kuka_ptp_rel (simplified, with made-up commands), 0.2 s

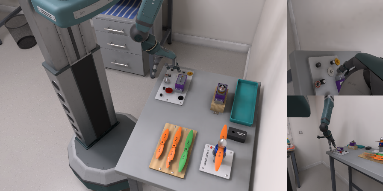R joints -39 74 129 -59 -20, 321 215 46, 13 -15 -98, 58 81 -5, 72, tips 16 -12 123, 15 105 124, 6 44 74. Torso joints 905. Base. Camera 869 -433 844, -49 45 -75, 72 69 -6

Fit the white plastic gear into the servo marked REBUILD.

PTP_REL {A1 0.00, A2 0.25, A3 -0.25, A4 0.01, A5 0.00}
GRIP(71.0)
